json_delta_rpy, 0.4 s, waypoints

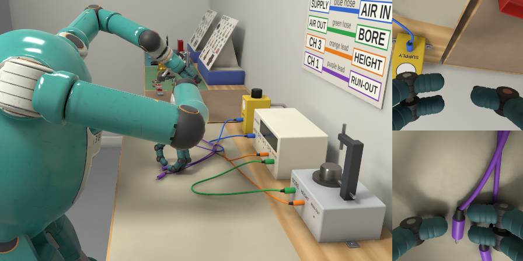R 341 15 4, -23 -11 -97, 62 -78 -5, 17, tips 0 -18 130, 12 16 130, -12 17 131. L 467 384 173, 70 23 -68, -28 96 4, 23, tips 0 20 129, 12 -20 131, -12 -19 130. Base. Camera 272 -1070 512, 13 93 -34, 99 -13 2

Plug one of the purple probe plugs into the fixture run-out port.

{"right": {"position": {"x": -0.8, "y": 0.2, "z": -1.4}, "rotation": {"roll": 0.1, "pitch": 0.1, "yaw": 0.0}, "grip": 0.04, "thumb": {"thumb_x": 0.0, "thumb_y": 4.5, "thumb_z": 0.0}, "index": {"index_x": 0.0, "index_y": -6.3, "index_z": 0.9}, "middle": {"middle_x": 0.0, "middle_y": -7.5, "middle_z": 0.0}}, "left": {"position": {"x": -0.2, "y": -0.1, "z": 0.1}, "thumb": {"thumb_x": 0.0, "thumb_y": 0.6, "thumb_z": -0.2}, "index": {"index_x": 0.0, "index_y": -0.1, "index_z": 0.0}, "middle": {"middle_x": 0.0, "middle_y": 0.1, "middle_z": 0.1}}, "base": {"forward": 0.1, "left": -0.1, "turn_left": 0.0}}
